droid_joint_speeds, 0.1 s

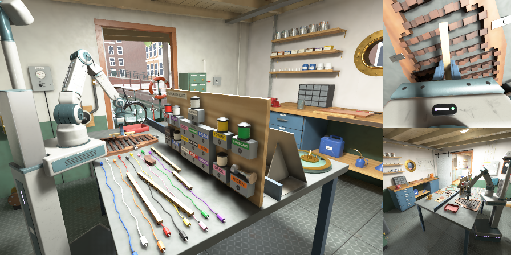R joints -39 33 -33 127 37 30 18, 444 76 949, -1 0 -100, -65 -76 1, 15. Torso joints 612. Base. Camera -473 -1106 1348, 82 51 -25, 53 -85 -2

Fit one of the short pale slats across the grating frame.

[-0.57, 0.08, 0.08, -0.21, -0.15, 0.12, 0.44, 1.00, 0.000, 0.000, 0.000, 0.00]
